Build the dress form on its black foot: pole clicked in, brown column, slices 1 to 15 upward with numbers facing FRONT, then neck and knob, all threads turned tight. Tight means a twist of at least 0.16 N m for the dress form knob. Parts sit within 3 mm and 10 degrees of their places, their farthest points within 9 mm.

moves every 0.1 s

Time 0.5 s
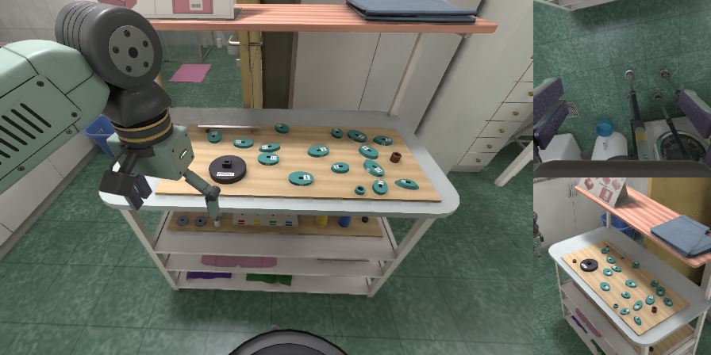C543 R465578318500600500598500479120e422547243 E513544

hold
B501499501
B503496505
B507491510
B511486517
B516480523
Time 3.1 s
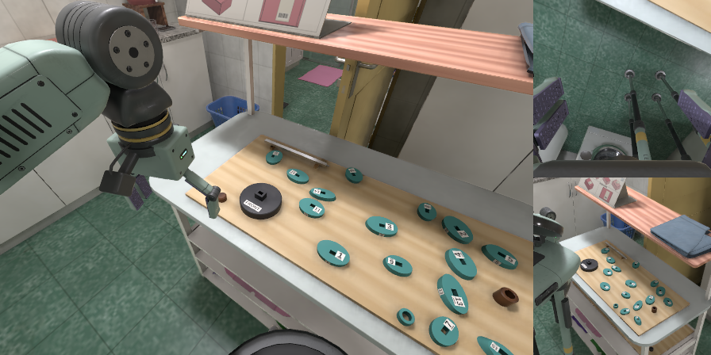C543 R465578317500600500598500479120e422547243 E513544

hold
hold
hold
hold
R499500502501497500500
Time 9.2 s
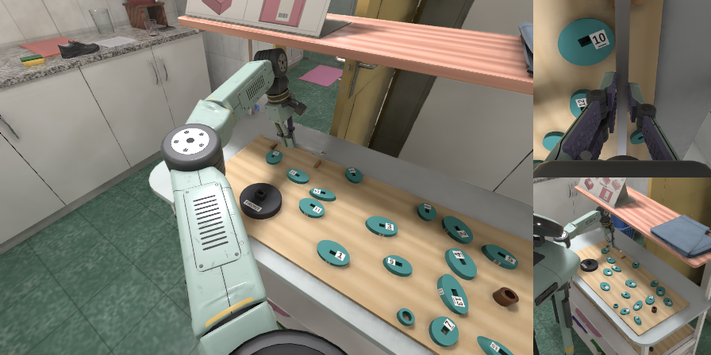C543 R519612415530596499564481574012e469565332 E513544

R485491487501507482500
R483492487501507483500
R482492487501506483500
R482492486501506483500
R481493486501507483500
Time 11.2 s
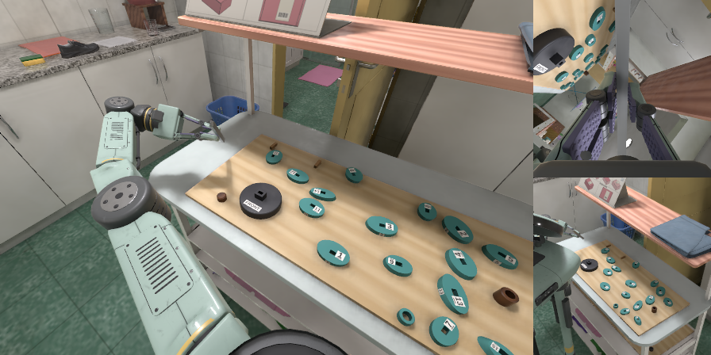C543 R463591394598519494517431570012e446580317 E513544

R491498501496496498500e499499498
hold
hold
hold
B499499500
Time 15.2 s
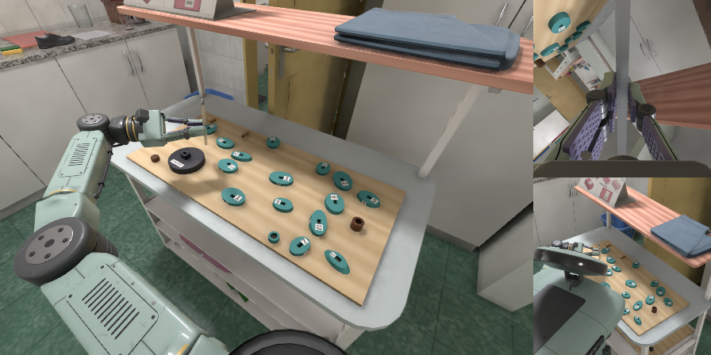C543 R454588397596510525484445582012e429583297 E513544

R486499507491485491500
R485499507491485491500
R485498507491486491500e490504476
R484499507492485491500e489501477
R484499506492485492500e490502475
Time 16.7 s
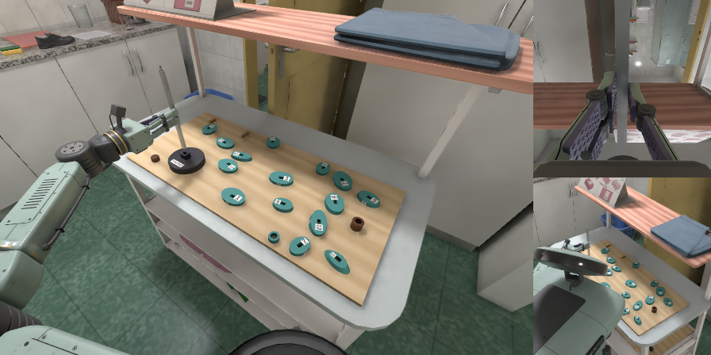C543 R432586407557501582418500557012e418583269 E513544

hold
hold
hold
R500504500
R499508500
R499510500
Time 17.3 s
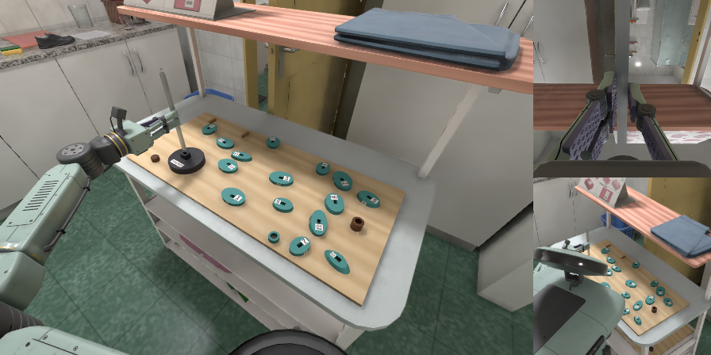C543 R432588407557501582418500557012e418584268 E513544

R500509499
R500509499
R500509500
R500510500e500501502
R501511500e500502502
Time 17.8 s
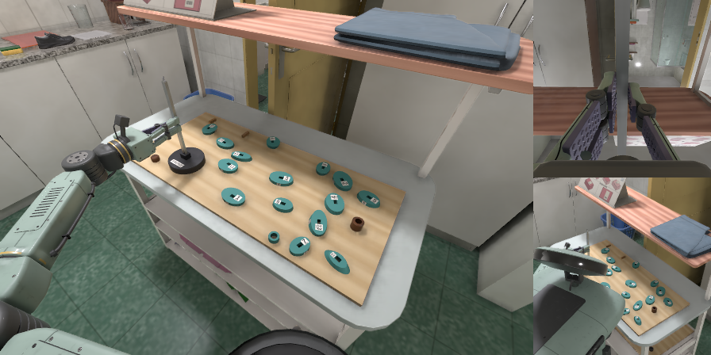C543 R432593407557501582418500557012e418587269 E513544

R500509500e501507499
R500509500e501506499
R500509500
R500512501
hold
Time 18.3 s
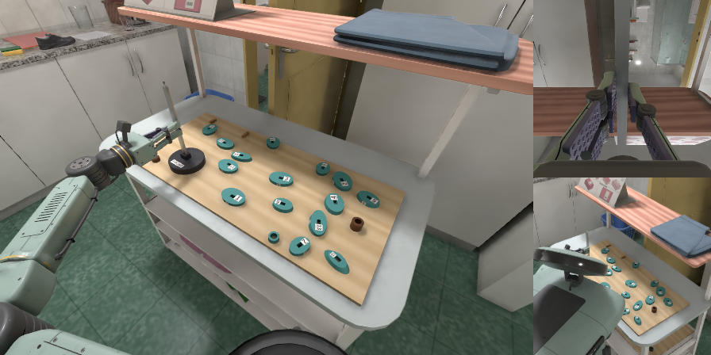C543 R431595407557499582418500557012e418590269 E513544

hold
hold
R501508501
R501504501
R501502501
R501499501
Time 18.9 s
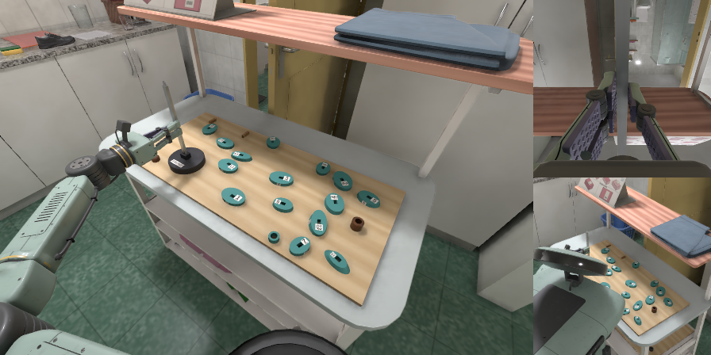C543 R432595407557499582418500557012e419590269 E513544

hold
hold
R501498501499500501500
R501497501
hold
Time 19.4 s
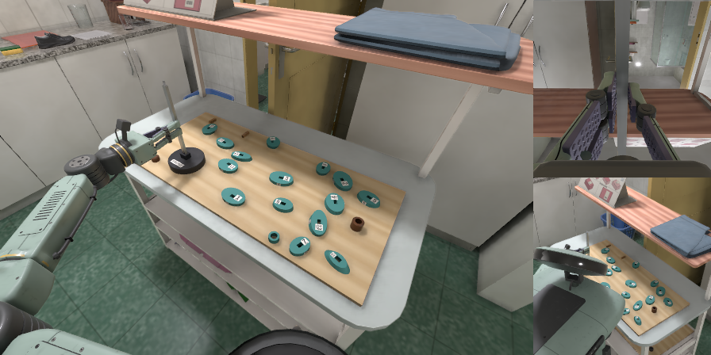C543 R432595406557501582418500557012e418589268 E513544

hold
R500500500500500500500
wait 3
R500500500500500500521
hold
hold
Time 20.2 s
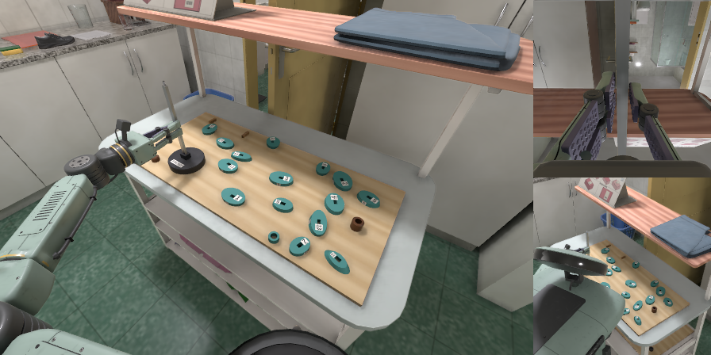C543 R432595406557501582418500557020e418589269 E513544

R500500500
hold
hold
R499499498
R495498493
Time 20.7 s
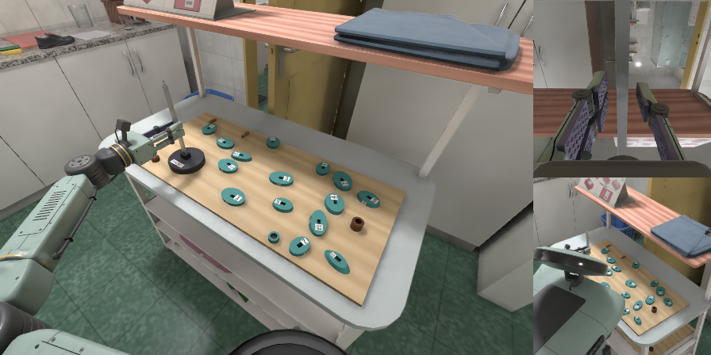C543 R431595406557501582418500557034e418589268 E513544

R492497489499501501500
R491498489498502501500
R494500491497505502500
R497503491495510504500
R501505491492514505500
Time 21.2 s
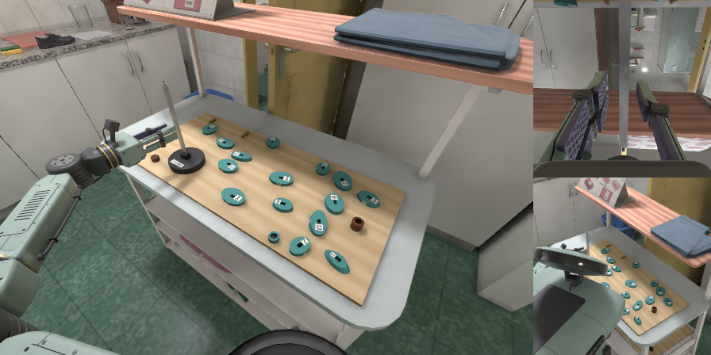C543 R428595401563506577423500563034e418584268 E513544

R504507490491515505500
R508508489491515505500
R511509489490515506500
R514510489490515506500
R516511489491516507500
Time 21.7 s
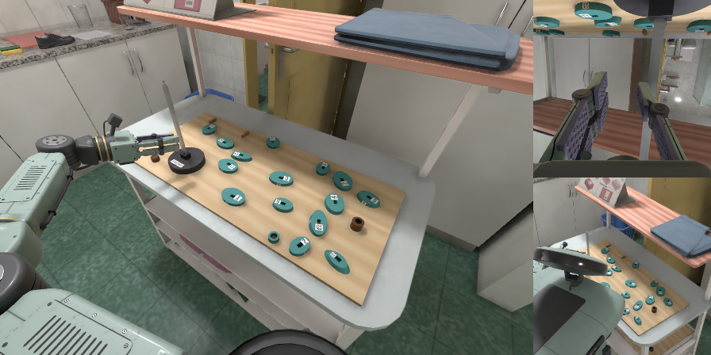C543 R433599395580526554443506582034e421576280 E513544

R518512489491515507513
R521512489491515508500e510486521
R524511488491515509500
R525511489492515509500
R527511489493515509500
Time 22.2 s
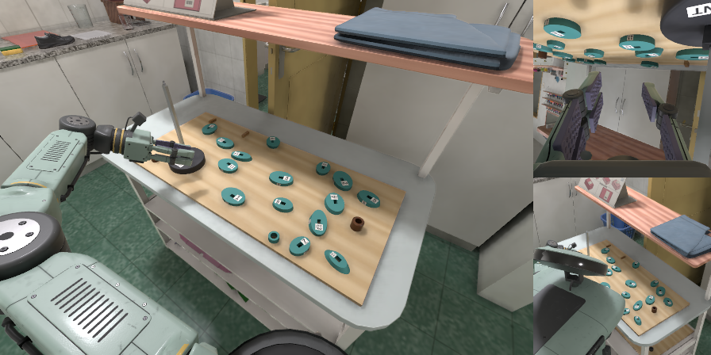C543 R443605389586543527464513592047e426570290 E513544

R530512488493514510500
R533511488493514512500
R535510488494514513500e510478510
R538510488495513513500e510476509
R541509487495512513500e511475507
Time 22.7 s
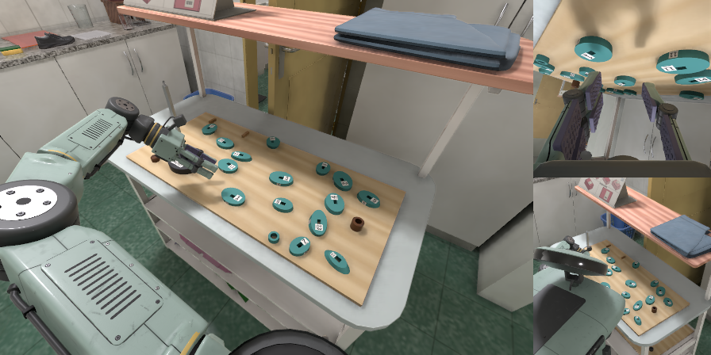C543 R463611382577564497487520597047e430561296 E513544

R544508486496511514500
R546507485497510515500
R549506484498508516500e511478505
R550505484499506516500e508488505
R550503484500504516500e506496506
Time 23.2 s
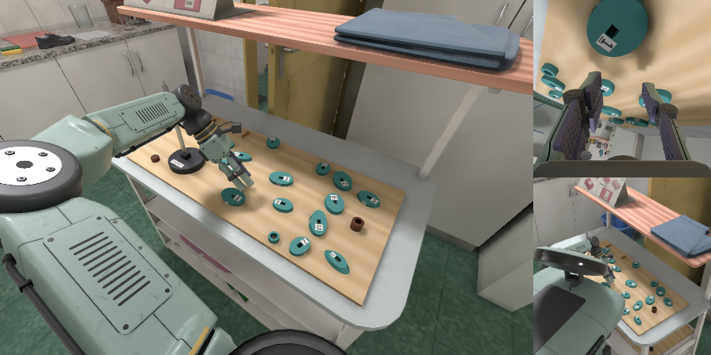C543 R489615374554582481497524597047e436549299 E513544

R550501484500502516500e507499509
R550500484501499516500e510499513
R550499483501497516500e513500516
R549498483501495517500e516502520
R546498483501493516500e520503524
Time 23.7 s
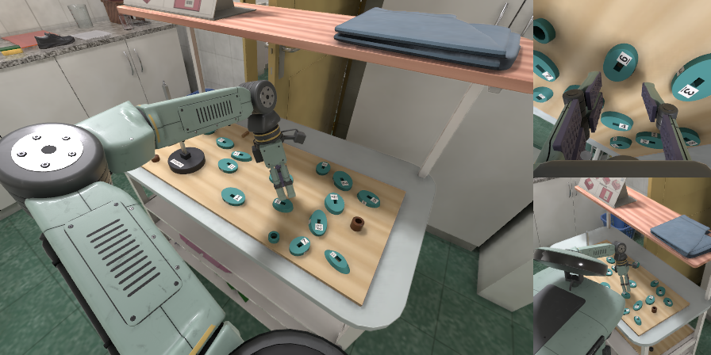C543 R516615366526595483488520597047e442548307 E513544

R545498483501491516500e524505527
R541498484501489515500e529501527
R539497484500488515500e533499527
R535496485500488514500e536499526
R534497485499488514500e539500525
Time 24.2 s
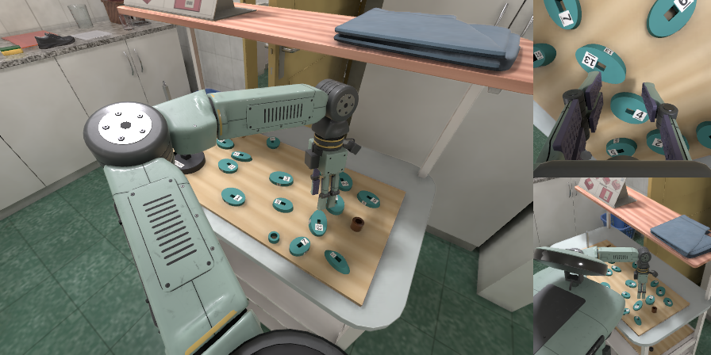C543 R538614357500599487464512593047e459549321 E513544

R530498486498487514500e541494521
R528498487498487513500
R526498487498487512500
R524499487497487513500
R521500489495487513500
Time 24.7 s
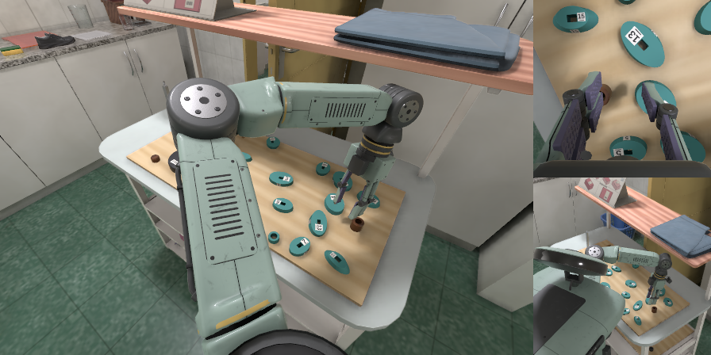C543 R552613350481596481443505582047e482545331 E513544

R519500490495489512500
R515502492495492510500
R509503495495495508500
R504503498496497505500
R501502500498499502500
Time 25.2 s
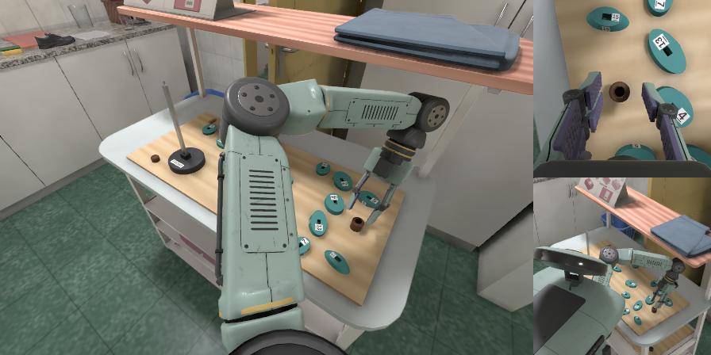C543 R560614346467589468430500571047e497547335 E513544

R500501500
hold
hold
hold
R501506500
R503511499500501500500
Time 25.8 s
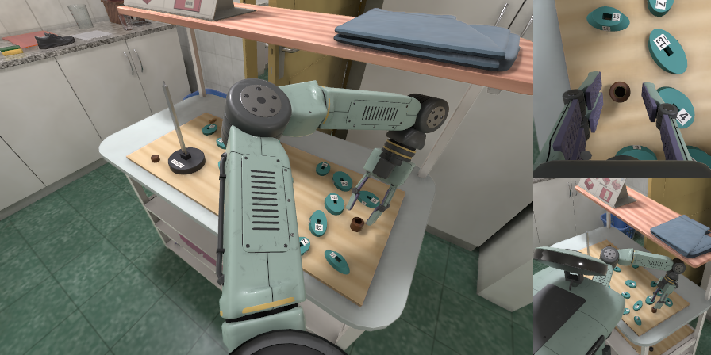C543 R560615346467588467430500571047e497548335 E513544

R503515499
R501516500500500500489
R500512500
R500508500
hold
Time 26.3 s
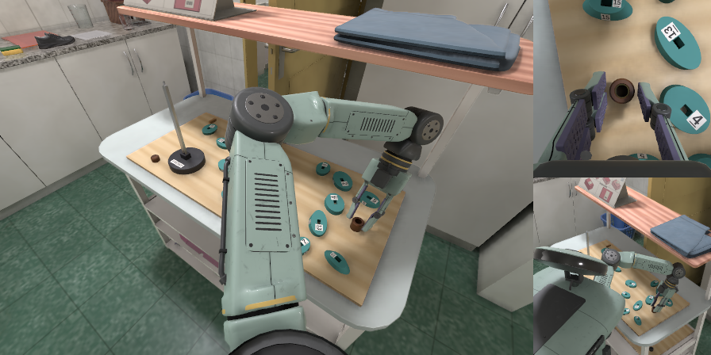C543 R561622346466588467430500572036e498551336 E513544

hold
R500500500500500500488
hold
hold
hold
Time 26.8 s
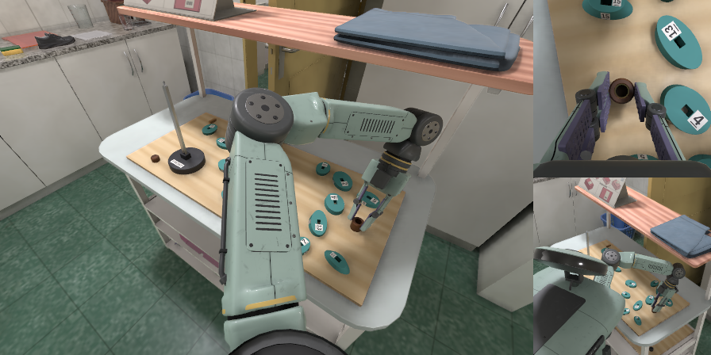C543 R561622346466588467430500572028e498551336 E513544

hold
R500500500500500500494
hold
hold
R500492500
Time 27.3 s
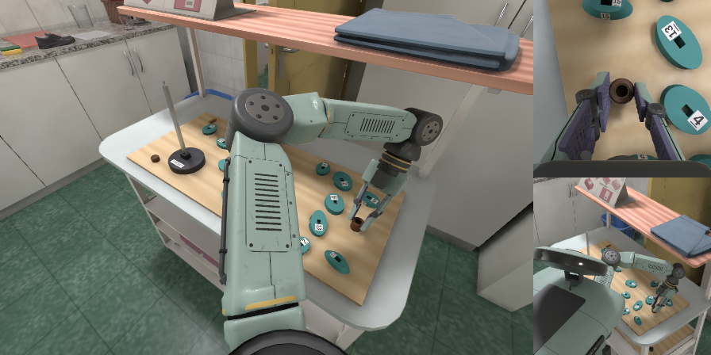C543 R561622346466588467430500572028e498551336 E513544

R498484500500501500500
R486478498501507499500
R473476497502514498500
R459479500502516497500
R451483504502516497500
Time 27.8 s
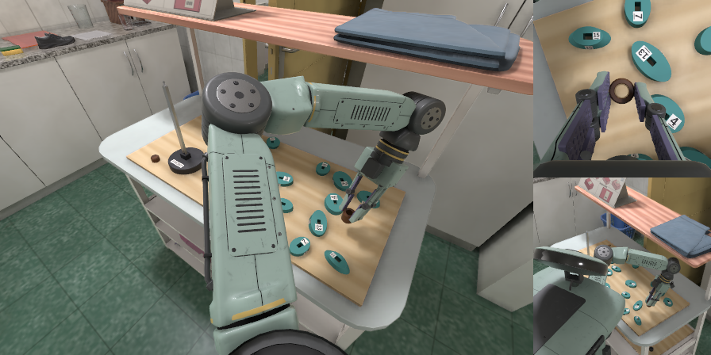C543 R550612345464590476443500582028e487543332 E513544

R448485508502514496500
R450483511502514496500
R451481515501513497500
R453479518501512497500
R455478520501512497500
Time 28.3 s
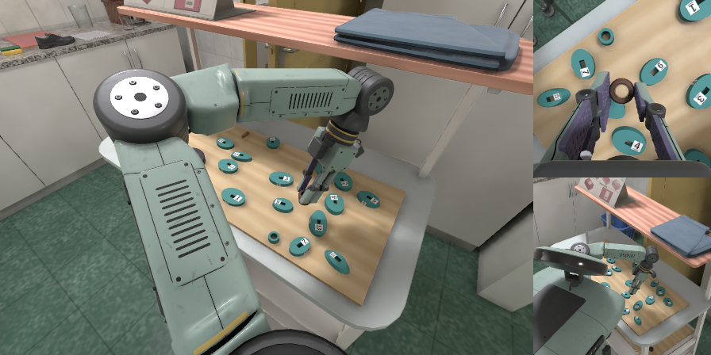C543 R525603351466593487464500593028e463539319 E513544

R457476522501512498500
R459474524501511499500
R459473525500511499500
R460474525500512499500
R460472526500512499500
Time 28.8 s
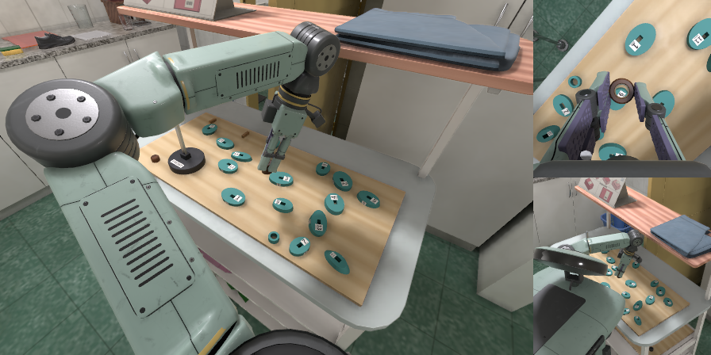C543 R500587365469595496488500599028e451538308 E513544

R462472527501511500500
R462472528501511501500
R463472528500512501500
R463471529500512501500
R464473528501512502500
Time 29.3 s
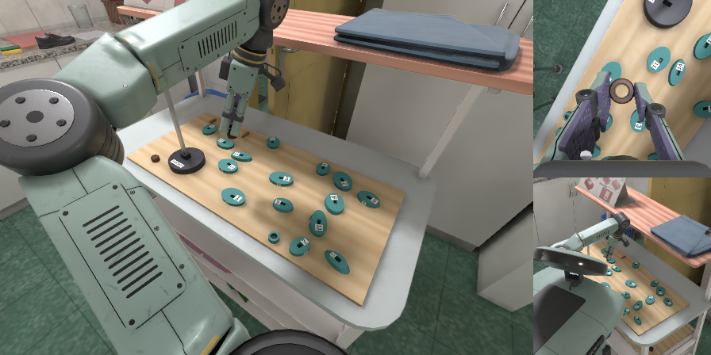C543 R481573378470595501507501600028e449536305 E513544

R462473529501512503500
R463473529501512504500
R462473529502513504500
R462475529502514505500
R460476530502514505500
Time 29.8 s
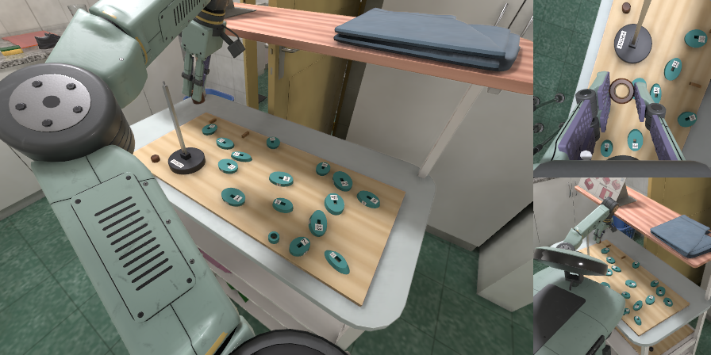C543 R458557395466593511532501595028e453533308 E513544

R459478530503515506500
R460481528504515506500
R464486524504514506500
R472493518504511505500
R482497512503507504500
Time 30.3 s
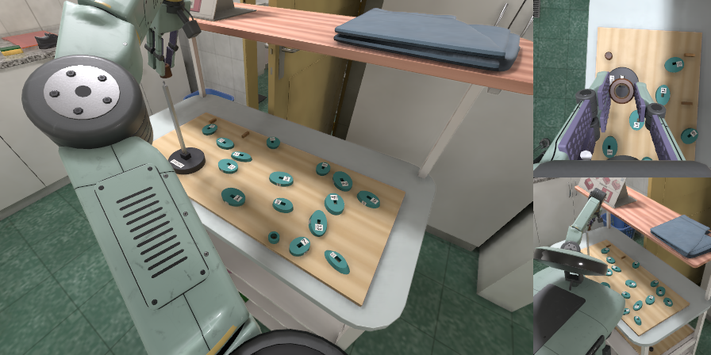C543 R437548407462589524554500584028e457533311 E513544

R492499506501504502500
hold
hold
hold
hold
R500505501
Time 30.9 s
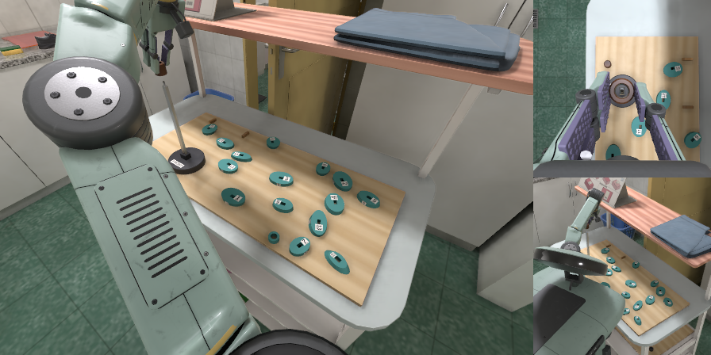C543 R435548409461588527557501582028e457533311 E513544

R499510501501500499500
R499512500
R499510499
R500510500
R500511501
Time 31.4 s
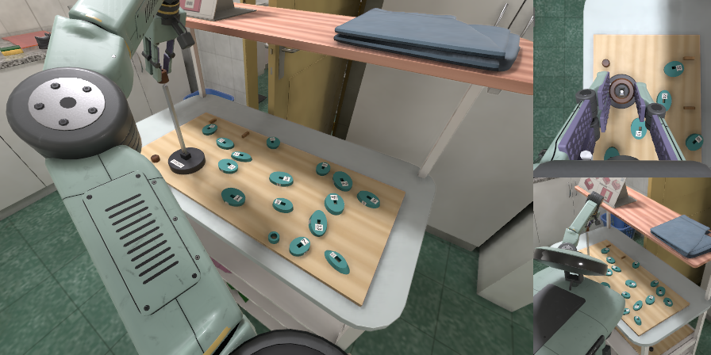C543 R435554409462588527557499582028e453535309 E513544

R500511500
R500511500
R500518500
R500527500
R500536500
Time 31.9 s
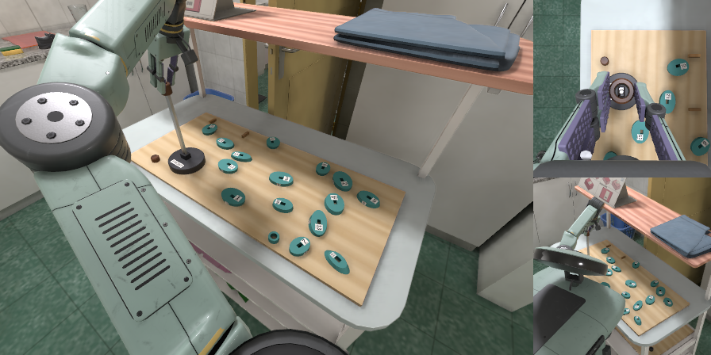C543 R435563409462588527557499582028e449539307 E513544

R500542500
R500545500
R500544500
R500544500
R500545500
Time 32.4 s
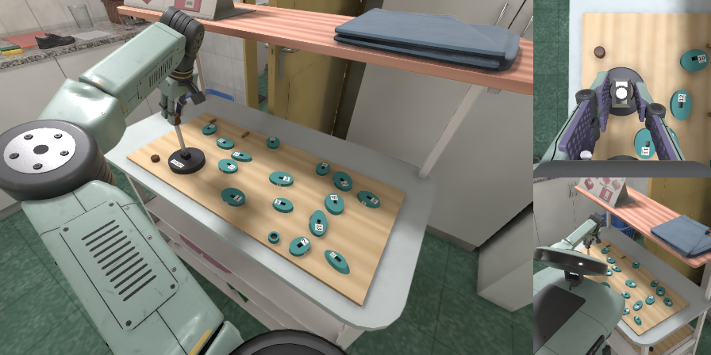C543 R435587409462588527557500582028e441548305 E513544

R500545500
R500543500
R500539500
R500533500e494518499
R500522500
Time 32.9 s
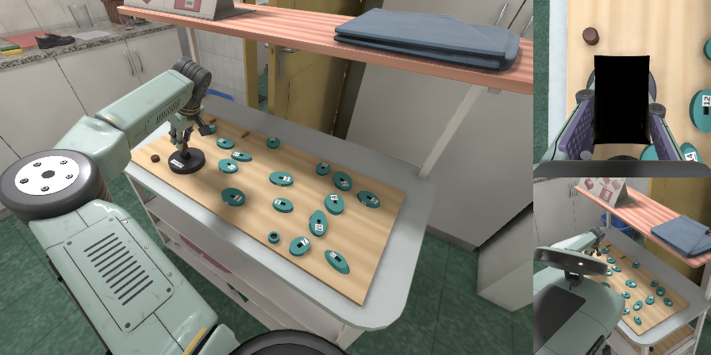C543 R435609409462588527557499582028e437558304 E513544

R500512500
R500505500
hold
hold
R500500500500500500515
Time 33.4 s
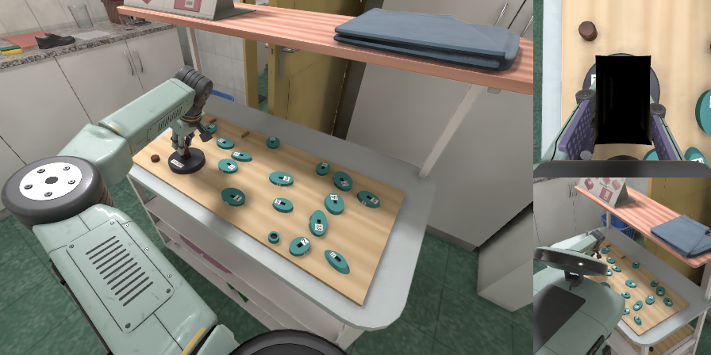C543 R435612409462588527557499582028e436560305 E513544

hold
hold
R500500500
hold
hold
hold
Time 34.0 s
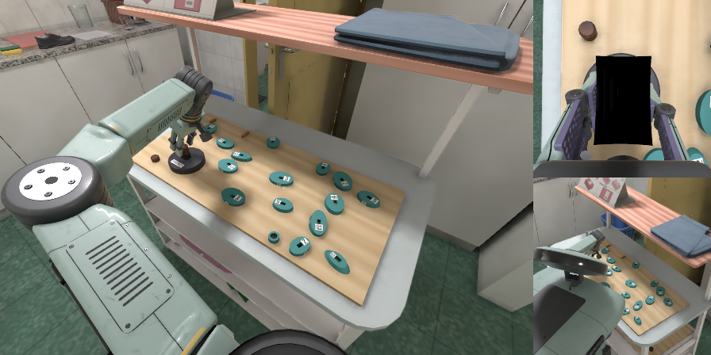C543 R435612409462588527557499582043e436560305 E513544

R504496497
R509491493
R517488485500500501500
R525490477500500501527
R530498470500499501500
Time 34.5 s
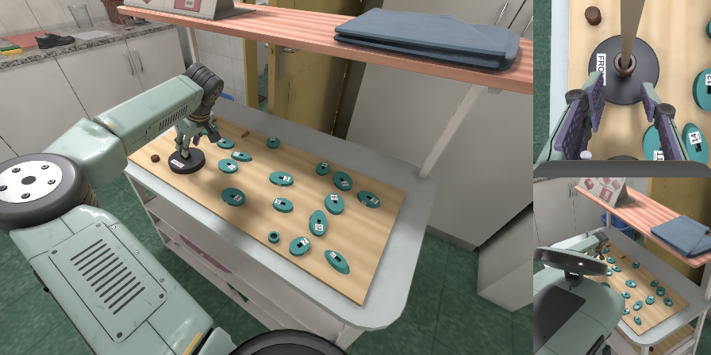C543 R444608401461588528557500582045e435556301 E513544

R532506466500499501500
R534509465499499501500
R535508466499499501500e496498493
R537507465
R536506467
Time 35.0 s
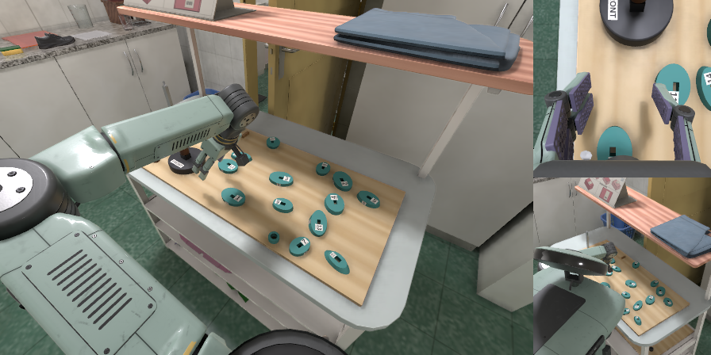C543 R463612383458587528556501583070e432553295 E513544

R535504468
R535504469500500499500
R527507476
R519510483500500500500
R510510491
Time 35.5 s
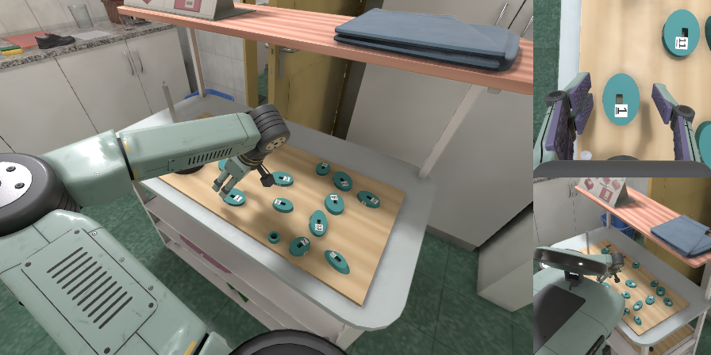C543 R477615370458586528556500583070e433552296 E513544

R504507497
hold
hold
hold
R500506500
R500512499
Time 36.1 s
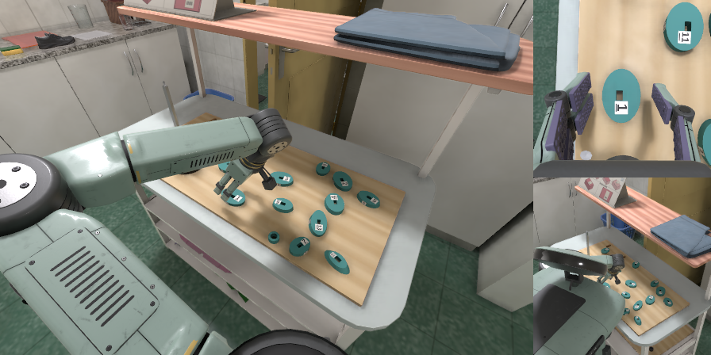C543 R478617370459587528556500583070e433553296 E513544

R500516499
R500516499500500499493
R501512500
R500507500
R500503500
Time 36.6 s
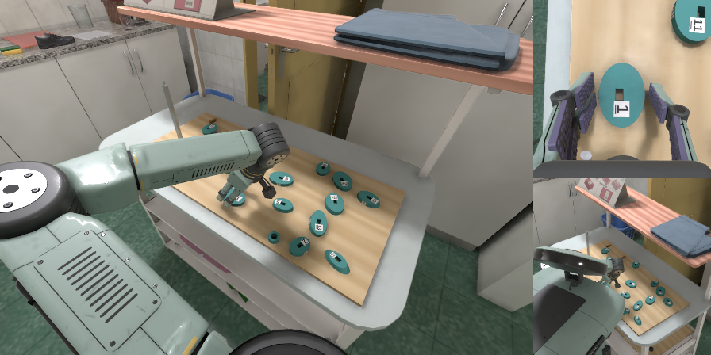C543 R478624369459587528556500583063e432556297 E513544

hold
hold
R500500500500500500488
hold
hold
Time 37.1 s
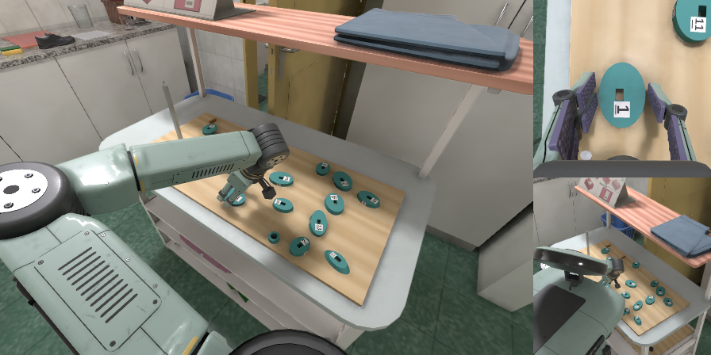C543 R478625369459587528556500583060e432556297 E513544

hold
hold
hold
R500500500500500500494
hold
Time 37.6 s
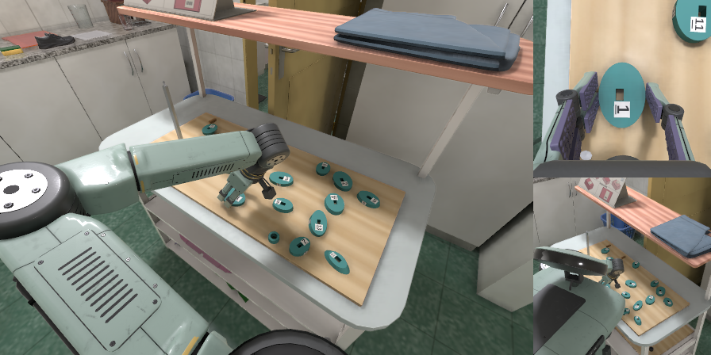C543 R478625369459587528556500583055e432556297 E513544

hold
R500492500e500499499
R499482501e500495497
R495468505500498500500e502487496
R491458509501495500500e504482496
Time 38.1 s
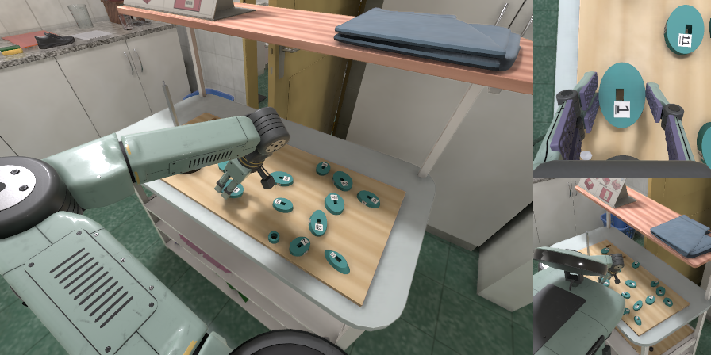C543 R476614371459587527555499584055e433553296 E513544

R484454515500494497500
R478455520498494495500
R474457522497495493500
R474460522497497493500
R472460522497498493500
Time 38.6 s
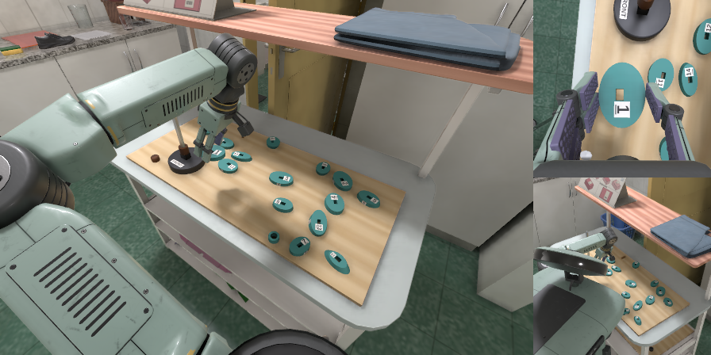C543 R465592380466592520547498588055e434546294 E513544

R471459522498500494500
R470457520498502496500
R471458518499503498500
R470458517500503501500
R469459517501504504500
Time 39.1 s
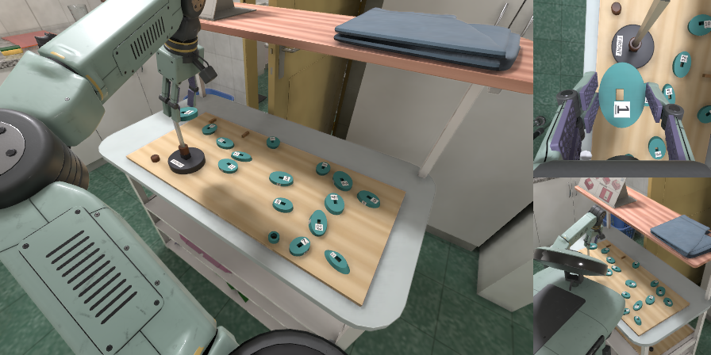C543 R447567392473595518550498586055e440540298 E513544

R467459517503504507500
R466462517504505509500
R468471516505504510500
R473481514506503509500
R483492510505502507500
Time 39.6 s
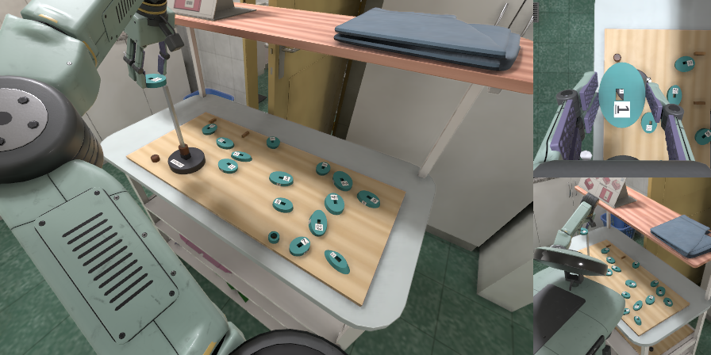C543 R431551399462588527557499582055e446534301 E513544

R491498506
R497500502501500502500
hold
R500500500
hold
R501500501
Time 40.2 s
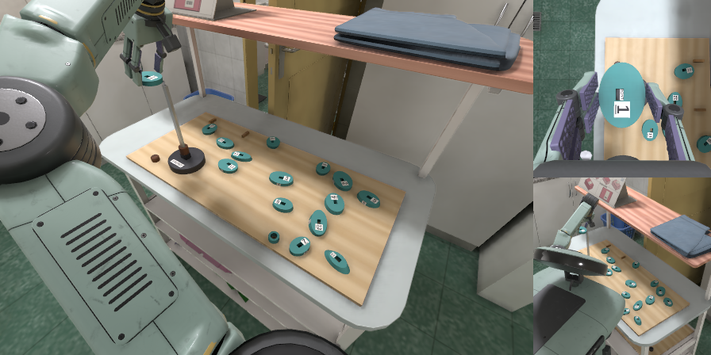C543 R430551400459587528557500582055e446534300 E513544

R504500506
R506501513
R510502520500499500500
R511503523
R509506517
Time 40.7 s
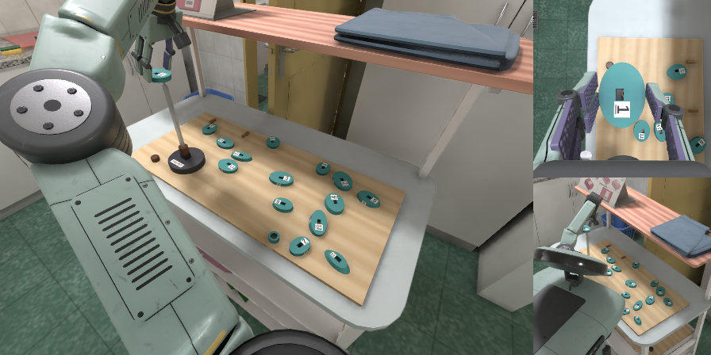C543 R433552408460587528556500583055e453535308 E513544

R504509507
R500510501
R499509500
R500509500
R500510500
